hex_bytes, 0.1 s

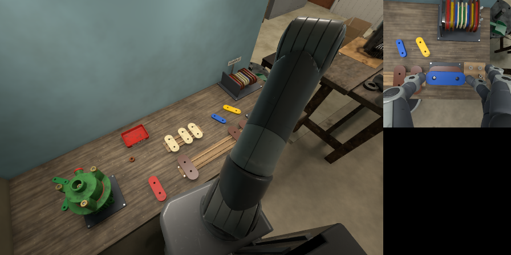R 426 646 689, -17 94 30, 85 -2 53, 93, tips 0 -62 176, 30 95 177, 0 54 178, -30 94 176. Base. Head -23 55. Camera 853, 0 82 57, 100 0 0

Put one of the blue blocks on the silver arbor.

8008008008008008007D8800800800800800800800800800800800800800800800800800
